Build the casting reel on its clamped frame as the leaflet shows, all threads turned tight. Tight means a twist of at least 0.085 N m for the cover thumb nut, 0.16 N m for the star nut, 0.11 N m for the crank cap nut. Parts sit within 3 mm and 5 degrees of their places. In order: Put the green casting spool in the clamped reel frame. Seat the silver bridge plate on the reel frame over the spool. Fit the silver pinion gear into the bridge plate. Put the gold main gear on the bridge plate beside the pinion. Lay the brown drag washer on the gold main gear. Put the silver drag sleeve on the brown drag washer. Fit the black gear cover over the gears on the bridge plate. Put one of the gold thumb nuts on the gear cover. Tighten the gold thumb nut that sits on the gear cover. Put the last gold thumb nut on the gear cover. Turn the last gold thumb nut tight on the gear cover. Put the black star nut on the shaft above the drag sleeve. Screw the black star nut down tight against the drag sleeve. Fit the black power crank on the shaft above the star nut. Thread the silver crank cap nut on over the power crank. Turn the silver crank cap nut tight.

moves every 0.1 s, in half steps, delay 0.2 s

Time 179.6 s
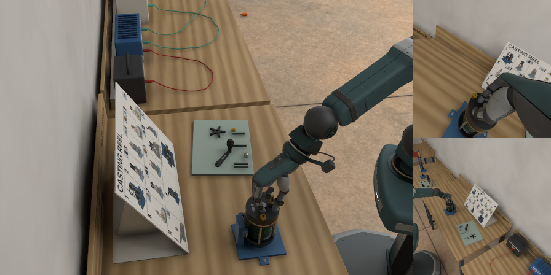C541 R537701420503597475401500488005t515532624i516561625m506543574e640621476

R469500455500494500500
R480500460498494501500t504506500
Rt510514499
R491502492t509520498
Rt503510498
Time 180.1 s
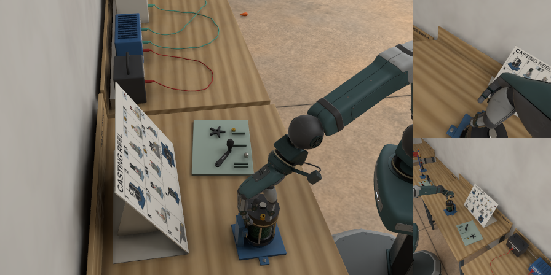C541 R529701411504597476401500484016t513521626i516561625m506543574e630624470

Rt500501500
R509500498t498497501
R522498499500498500500
R537498510
R547500527500500500500t499499500
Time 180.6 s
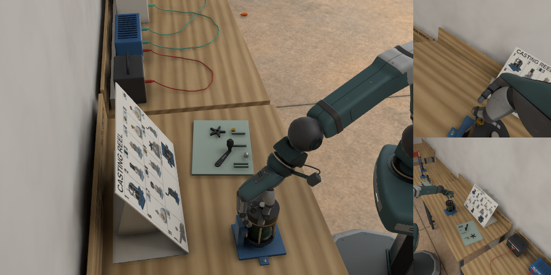C541 R530701410504597475401500484004t516533624i516561625m506543574e630624470

R545500541500504500500
R532500546500506500500
R511502542502506499500i500492499
R490500527502506499500i500484498
R466500498
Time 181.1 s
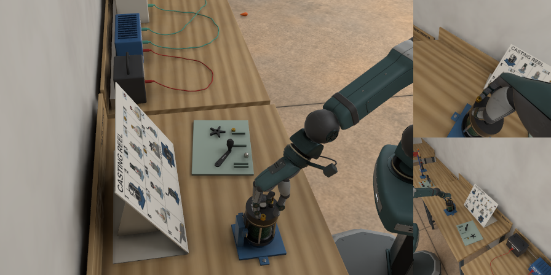C541 R539701419503597475401499487011t515532625i515573627m506543574e640621475

R451502474502500499500i500499500
R456502461500496500500
R468500454500494500500i500502500
R487500460500494500500t505506499
R510504473498496501500t512513499
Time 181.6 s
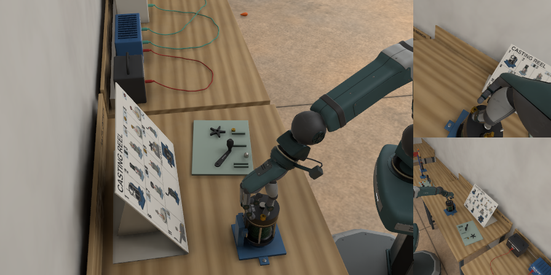C541 R531701415504597476401500486013t508524625i516561625m506543574e633623472

R529502499t510519497
R546498528t503507498
R545498541500502500500t499500500
R532500546500506500500
R512502543500506497500
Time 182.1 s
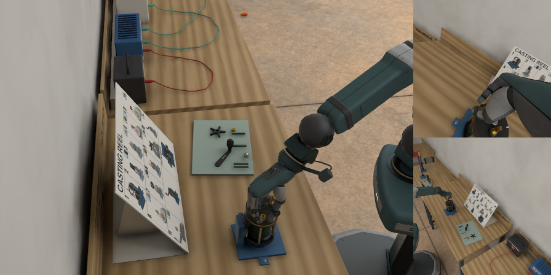C541 R537701414503597475401499484003t517535623i516563626m506543574e636622473

R491502529500506497500i500485498
R469500498t499499500i500491498
R451502474500500500500i500498500
R454500462500496500500i500501500
R468500454500494500500
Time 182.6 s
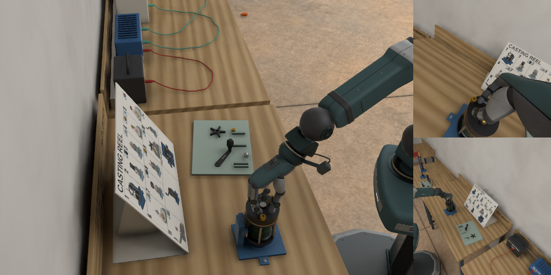C541 R535701419503597475401500488004t515532624i516560625m506543574e638622475

R489500458500494500500t505506499i500501500
R510502473498494501500t511514499
R528502501t509518498
R547498530498500501500t502506499
R545498541500504500500t499500500
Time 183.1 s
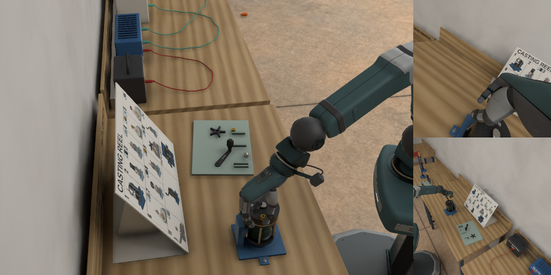C541 R532701410504597476401500484006t515531624i516561625m506543574e631624470

R532500546500506500500
R512502543502506499500t498498501
R491502529500506497500i500485497
R468500497i500491498
R451502474500500500500i500498500
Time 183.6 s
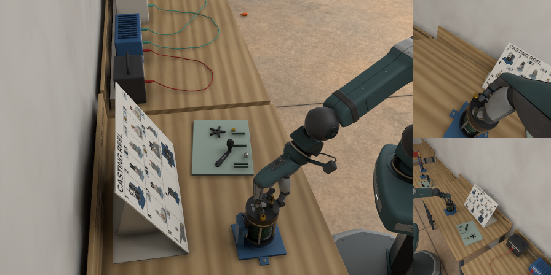C541 R539701420503597475401499487006t515532624i515565626m506543574e641621476

R456500461500496500500i500501501
R468500454500494500500
R487502460500494500500t505506499i500501500
R510502473498494501500t512513499
R529502499t511519497
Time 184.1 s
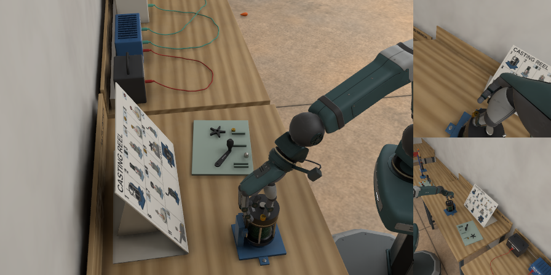C541 R530701413505597476401501485019t505518625i516561626m506543574e631624471

R546500528498500501500t503507498
R541498532500502500500t499500500
R520500517
hold
Ri499494498
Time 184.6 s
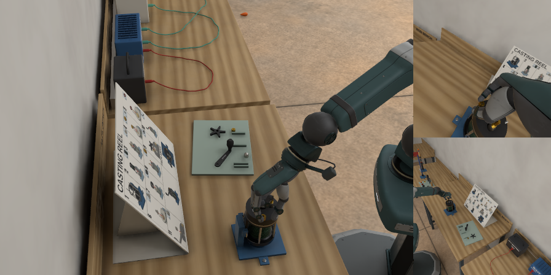C541 R538701414503597475401500484006t516534624i516567626m506543574e638622474

R504500505i499492498
R508500517500502500500i499491498
R513500538500506500500i500490498
R508502544500508497500i500487497
R491502532500506497500i501480496
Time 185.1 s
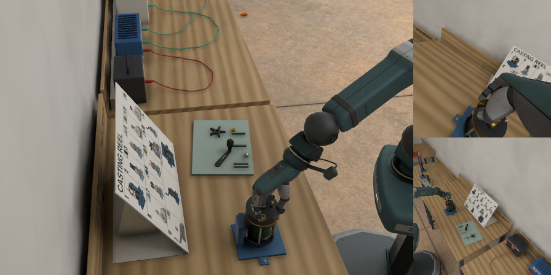C541 R538701415503597475401499485010t516532624i515572627m506543574e639621474

R467500499
R449502475i500502501
R454500462500496500500i499505502
R468500454500494500500i499506501
R489500458498494501500
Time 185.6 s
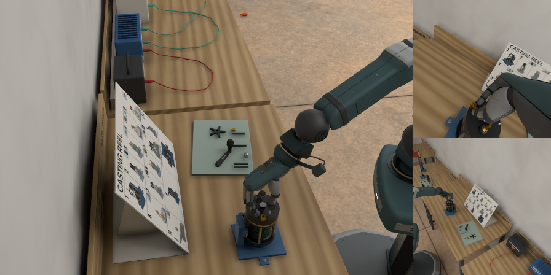C541 R532701417504597476401501488006t514530625i516557625m506543574e635622474

R508502474498496501500t509514498i500502500
R530500503t506516497
R547498527t502504499
R547500540500502500500t499499500
R532500546500506500500
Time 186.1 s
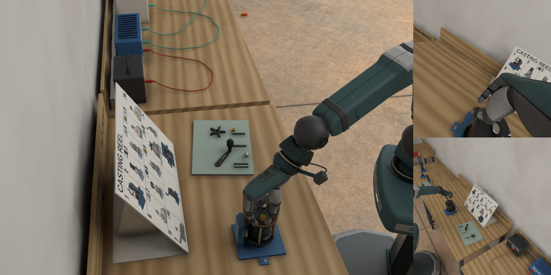C541 R534701412504597476401500484003t517534624i516562625m506543574e633623471

R512502543502506499500i499494499
R490502530502506499500i500484498
R467500499i501490498
R451502474500500500500i500498499
R456500461500496500500i500501500
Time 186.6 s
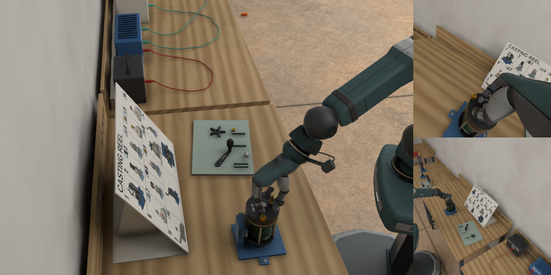C541 R537701420503597475401500488005t515532624i515561626m506543574e640621476

R468500454500494500500
R487500460500494500500
R510504473498496501500t512514499i500501500
R529502499t510519498
R547498527t503507499
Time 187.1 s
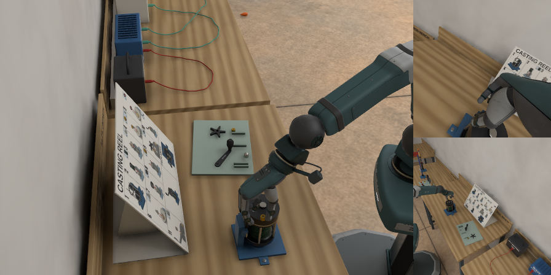C541 R530701411504597476401501484015t512522625i516561625m506543574e631624470

R545498541500502500500t499500500
R532500546500506500500
R512504543500508497500t498498501i499495499
R491508532502506496500i500488498
R464508499i500491498
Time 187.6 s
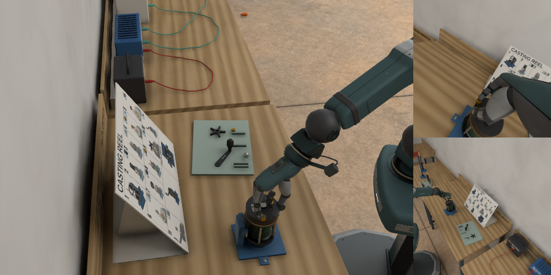C541 R539699418502597475401498486009t516533624i516570627m506543574e640621475

R451502474i500498500
R457500462500496500500i499501501
R469500455500494500500
R493500473t505506499i500501500
R520502513498502501500t510514498
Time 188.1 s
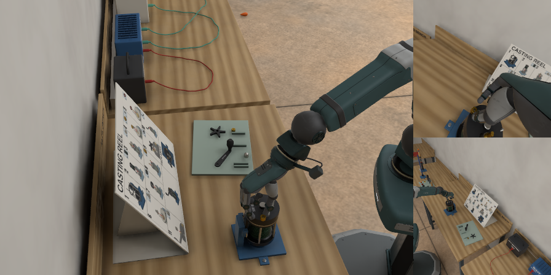C541 R531701415504597476401500486014t508523626i515561626m506543574e633623472

R529500533t509518497
R519500523t506514497
Rt501504499
R500502500500500500500t499498501
Rt498496501
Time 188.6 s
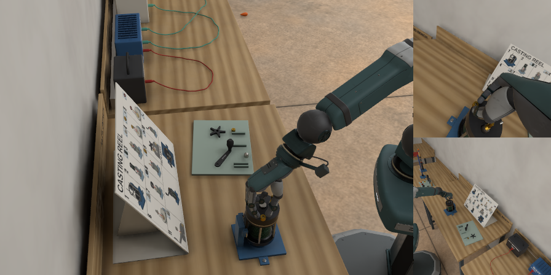C541 R534701417503597476401500487001t518536623i516561625m506543574e636622474

Rt498496501
Rt498498500
Rt499499500
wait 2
R525500517
R544502529500502500500
R521500525
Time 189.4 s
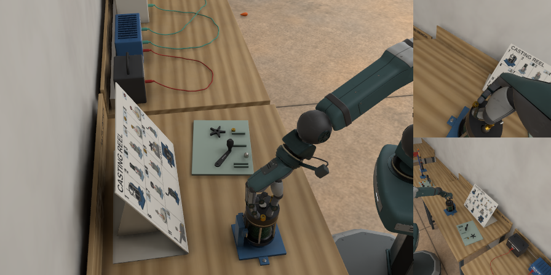C541 R535701417503597476401500487006t515532624i516562626m506543574e636622474

R479500505500504500500
R451504481
R444500462500498500500
R456500451500494500500
R473500450500492500500
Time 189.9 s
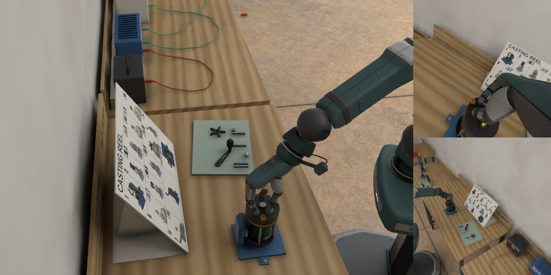C541 R533701418503597475401500489006t515532624i516562626m506543574e637622474

R499504461t509511499
R523504481498496501500t517518500
R543504511t519524499
R555502541498502501500t506510499
R550498555498506501500t499500500
